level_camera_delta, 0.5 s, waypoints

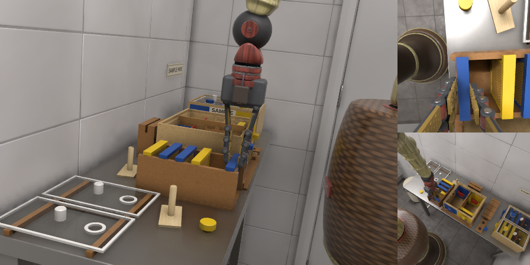R 109 248 833, 0 100 0, -97 0 26, 20. Base. Camera 349, 3 24 97, 99 -11 0

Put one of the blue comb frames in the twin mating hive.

R500372516501500500493
